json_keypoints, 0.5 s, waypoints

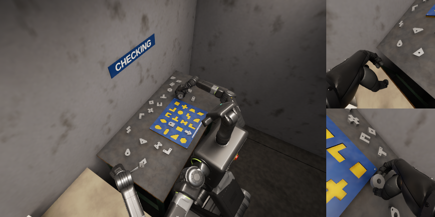R 560 -423 903, 0 -1 -100, 92 38 0, 38, tips 15 19 124, 24 72 125, 6 72 125, -9 40 60, -21 39 54. L 331 418 1068, 0 0 -100, -98 18 0, 44, tips 15 -17 124, 24 -76 125, 7 -76 125, -10 -40 66, -21 -39 59. Base. Camera -86 518 2050, 44 -48 -76, -75 -66 -3
{"right": {"points": [559.9, -421.1, 1022.8, 533.1, -433.8, 902.9, 587.1, -411.5, 902.7], "thumb": [15.4, 18.8, 124.3], "index": [24.0, 72.3, 125.5], "middle": [6.3, 72.2, 125.4], "ring": [-9.4, 40.1, 59.8], "little": [-20.8, 38.8, 54.0]}, "left": {"points": [331.5, 418.5, 1187.5, 300.2, 424.1, 1067.5, 362.8, 412.7, 1067.5], "thumb": [15.0, -17.2, 124.1], "index": [24.1, -76.0, 125.0], "middle": [6.6, -75.7, 125.2], "ring": [-9.9, -40.1, 65.8], "little": [-21.1, -38.8, 59.3]}, "base": [0.0, 0.0, 0.000]}

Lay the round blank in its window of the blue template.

{"right": {"points": [472.7, -309.7, 1031.6, 459.1, -327.4, 911.7, 485.4, -292.7, 911.6], "thumb": [16.4, 38.2, 120.3], "index": [22.6, 61.9, 123.6], "middle": [6.4, 62.4, 122.5], "ring": [-9.9, 41.5, 56.6], "little": [-20.7, 39.8, 52.2]}, "left": {"points": [331.5, 419.2, 1187.2, 300.2, 424.5, 1067.3, 362.6, 413.2, 1067.2], "thumb": [15.1, -16.5, 124.1], "middle": [6.6, -75.6, 125.2], "ring": [-10.0, -40.1, 65.7], "little": [-20.8, -38.8, 59.2]}}
